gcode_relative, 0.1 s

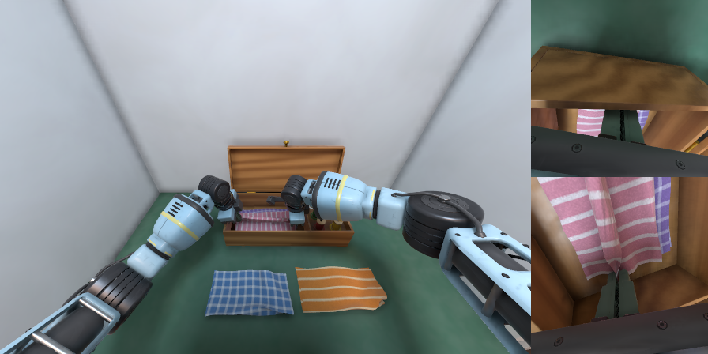R 593 -119 50, 23 -14 -96, 97 0 23, 2. L 602 106 53, 23 -23 -95, 97 0 23, 2. Base. Head 0 38. Camera 153 0 608, 79 0 -62, 0 -100 0

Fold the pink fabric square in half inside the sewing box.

T1 G91 G1 X-0.7 Y0.0 Z-1.2 A0.0 B0.0 C0.0 S0.0
T2 G91 G1 X-0.9 Y0.0 Z-0.6 A0.0 B0.0 C0.0 S0.0
